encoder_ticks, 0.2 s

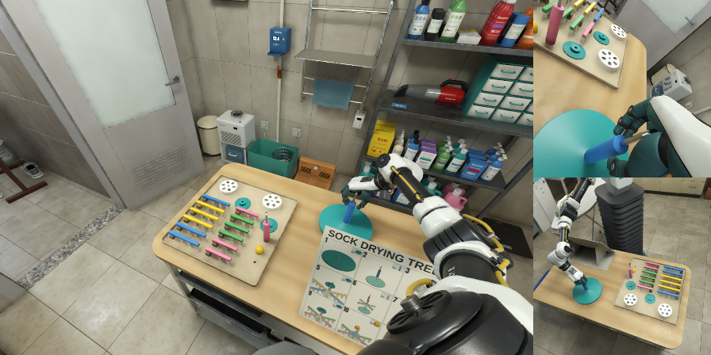R joints 13 58 59 86 -62 -57, 404 -612 137, 0 0 -100, 92 38 0, 27, tips 15 26 124, 23 68 125, 6 68 125, -10 40 64, -21 39 59. Torso joints 440. Base. Head -30 42. Camera 63 -49 790, 64 -37 -67, -50 -87 0
2193,2705,2723,3028,1339,1400,27,15,26,124,23,68,125,6,68,125,-10,40,64,-21,39,59,440,0,0,2048,1706,2525

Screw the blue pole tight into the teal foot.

2335,2664,2573,2990,1204,1200,27,15,25,124,23,68,125,6,68,125,-10,40,66,-21,39,59,440,0,0,2048,1707,2525
